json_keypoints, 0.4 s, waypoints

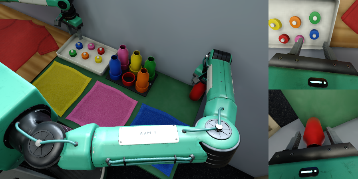R 652 -499 92, 1 1 -100, 18 98 1, 77. L 564 206 106, 0 0 -100, 1 100 0, 60. Base. Camera 76 -476 841, 44 26 -86, 56 -83 4
{"right": {"points": [650.8, -500.2, 211.6, 642.8, -547.0, 91.3, 660.2, -451.6, 92.0]}, "left": {"points": [563.6, 205.9, 225.8, 563.9, 245.7, 105.7, 563.4, 165.6, 105.8]}, "base": [0.0, 0.0, 0.000]}

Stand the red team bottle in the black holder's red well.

{"right": {"points": [651.3, -499.9, 211.4, 644.2, -541.9, 91.1, 659.7, -456.3, 91.7]}, "left": {"points": [563.6, 206.1, 226.1, 564.0, 245.9, 106.0, 563.5, 165.8, 106.2]}, "base": [0.2, 0.1, 0.001]}
